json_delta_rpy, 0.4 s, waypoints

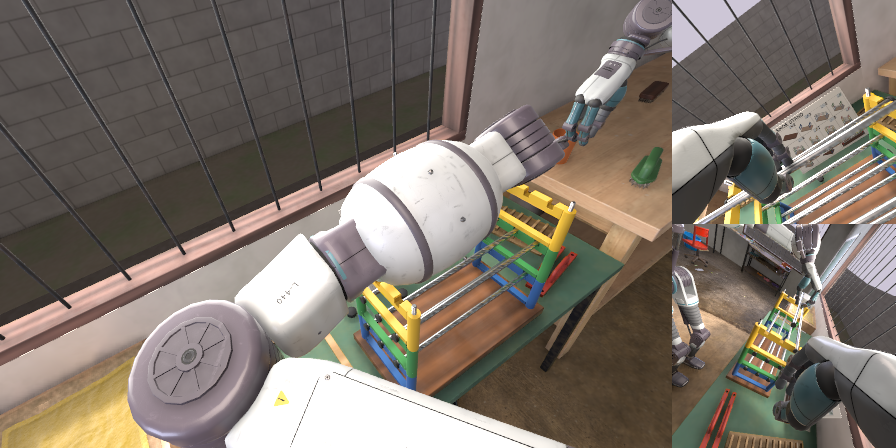R 590 -418 434, 0 0 -100, 8 100 0, 19, tips 22 38 153, 34 77 155, 9 78 154. L 575 38 437, 4 0 -100, -100 1 -4, 8, tips 21 -44 153, 33 -72 154, 9 -72 154. Base. Camera 211 444 918, 68 -30 -67, -51 -85 -13

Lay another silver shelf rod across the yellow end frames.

{"right": {"position": {"x": -0.1, "y": 0.0, "z": -0.4}, "rotation": {"roll": 0.1, "pitch": 0.0, "yaw": 0.0}, "thumb": {"thumb_x": 0.1, "thumb_y": 0.3, "thumb_z": 0.0}}, "left": {"position": {"x": -7.2, "y": -38.8, "z": -25.4}, "rotation": {"roll": 0.1, "pitch": 0.3, "yaw": 0.5}, "grip": 0.00, "thumb": {"thumb_x": 1.1, "thumb_y": -10.7, "thumb_z": -2.7}, "index": {"index_x": -1.0, "index_y": 5.7, "index_z": -1.9}, "middle": {"middle_x": -0.3, "middle_y": 4.8, "middle_z": -2.0}}, "base": {"forward": 0.0, "left": 0.1, "turn_left": 0.0}}
